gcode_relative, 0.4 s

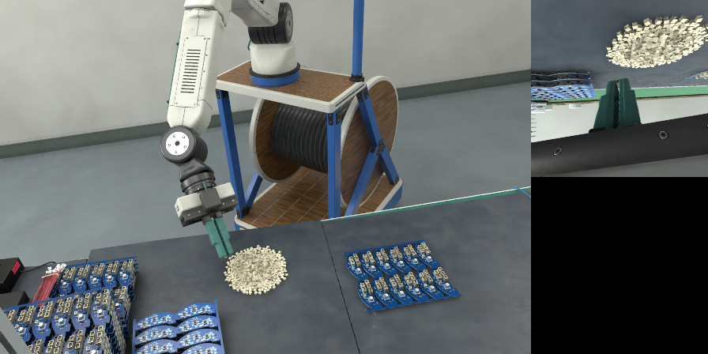R 972 388 58, 35 68 -64, -92 38 -10, 3. Camera 1346 839 601, -63 -55 -56, -61 79 -10

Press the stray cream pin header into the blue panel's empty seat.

G91 G1 X-28.8 Y32.6 Z9.3 A-12.7 B2.6 C8.8 S0.2
